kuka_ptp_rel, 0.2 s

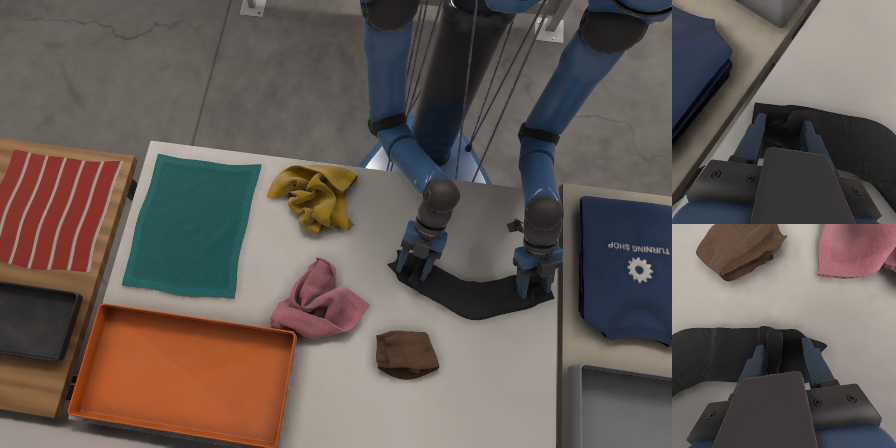R joints -28 5 119 -22 -95 32, 515 -81 862, 56 -12 -82, -21 -98 0, 50. L joints -9 1 124 -17 -93 25, 522 212 863, 54 21 -81, 37 -93 1, 50. Torso joints 592. Base. Camera 810 -212 2039, -31 -6 -95, -14 99 -1

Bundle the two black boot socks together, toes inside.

R: PTP_REL {A1 0.02, A2 -0.04, A3 0.06, A4 0.02, A5 0.01, A6 -0.01}
R: GRIP(50.4)
L: PTP_REL {A1 -0.05, A2 -0.01, A3 0.04, A4 -0.04, A5 -0.02, A6 0.03}
L: GRIP(50.5)
